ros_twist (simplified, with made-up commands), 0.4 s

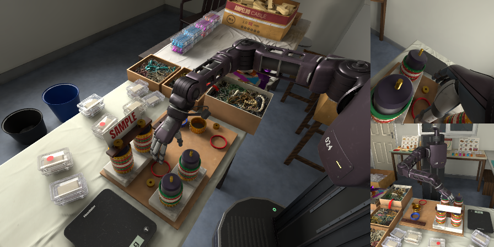R 529 -61 138, -11 10 -99, 62 79 1, 78, tips 13 -6 104, 18 85 105, 4 85 105, -11 85 102, -23 83 88. Base. Camera 497 326 693, -1 -68 -73, -99 -7 8

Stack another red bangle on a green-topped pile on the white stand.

twist: {linear: {x: 0.063, y: -0.017, z: -0.154}, angular: {x: -0.01, y: 0.00, z: 0.10}}
gripper: {position: 0.078}
thumb: {thumb_x: 0.000, thumb_y: 0.000, thumb_z: 0.000}
index: {index_x: 0.000, index_y: 0.000, index_z: 0.000}
middle: {middle_x: 0.000, middle_y: 0.000, middle_z: 0.000}
ring: {ring_x: 0.000, ring_y: 0.000, ring_z: 0.000}
little: {little_x: 0.000, little_y: 0.000, little_z: 0.000}
cmd_vel: {linear: {x: 0.000, y: 0.000}, angular: {z: 0.000}}
